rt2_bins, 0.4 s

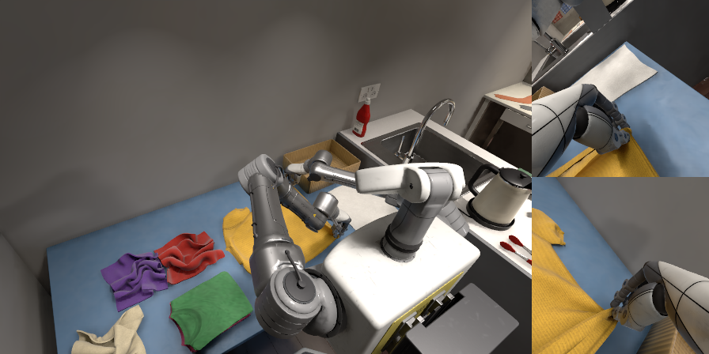R 741 -277 66, 7 4 -100, 88 47 8, 0, tips 18 48 133, 26 61 136, 6 57 135, -11 54 131. L 407 -279 64, 0 7 -100, -1 100 7, 0, tips 18 -47 134, 25 -61 136, 6 -59 135, -11 -55 131. Base. Camera -120 446 1081, 63 -42 -66, -52 -85 5

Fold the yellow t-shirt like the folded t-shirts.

0 128 116 112 126 132 116 255 128 128 128 128 128 128 128 128 128 128 128 128 128 115 111 142 128 128 255 128 128 128 128 128 128 128 128 128 128 128 128 128 128 128
